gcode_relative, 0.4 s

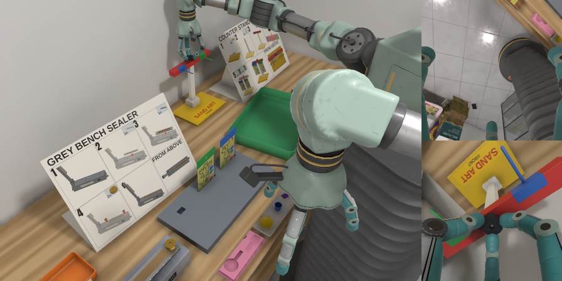R 271 -788 239, -1 0 -100, 71 -71 0, 21, tips 0 -19 145, 16 10 144, -15 10 144. L 532 107 413, 0 0 -100, 0 -100 0, 142, tips 0 82 147, 71 -41 147, -71 -41 147. Base. Camera 823 330 892, -37 -65 -66, -86 51 -1

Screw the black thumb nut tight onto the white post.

T1 G91 G1 X-0.3 Y0.5 Z0.5 A0.1 B-0.2 C-1.1 S24.3
T1 M100 (thumb) 0.0 -12.3 5.3
T1 M100 (index) 14.3 11.1 8.1
T1 M100 (middle) -14.1 8.2 7.6
